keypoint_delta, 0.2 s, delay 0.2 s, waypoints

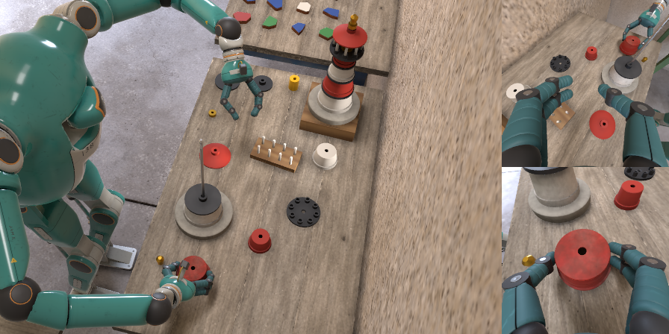R -89 1449 675, 30 65 70, 92 0 -39, 75, tips 0 -50 145, 12 41 147, -12 43 147. L 39 1263 1081, 22 64 -74, -96 0 -29, 37, tips 0 28 145, 12 -27 147, -12 -26 147. Base. Camera 1504, 4 82 58, 100 -4 0

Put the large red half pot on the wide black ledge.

R519433509513498495486498507t500515499i500488499m500487499 L501501501503499501495500498t500500500i500500501m500501500 B500500500
